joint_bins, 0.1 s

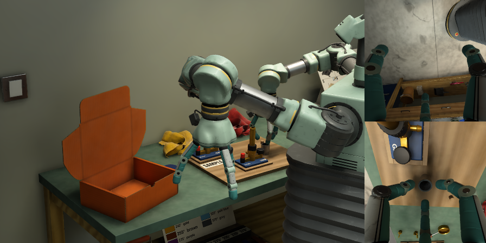R joints 101 58 -112 108 -116 91 -106, 461 -324 84, 0 0 -100, 63 -78 0, 46, tips 0 -31 147, 27 16 146, -27 15 147. L joints 113 20 62 105 18 128 91, 183 581 335, 0 0 -100, 0 -100 0, 142, tips 0 82 147, 71 -41 147, -71 -41 147. Torso joints 393. Base. Camera -419 1669 913, 50 -80 -33, -85 -53 0

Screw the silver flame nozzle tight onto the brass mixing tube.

125 127 128 127 127 126 129 83 128 128 128 128 128 128 128 128 128 128 128 128 128 128 128 128 255 128 128 128 128 128 128 128 128 128 128 128 128 128
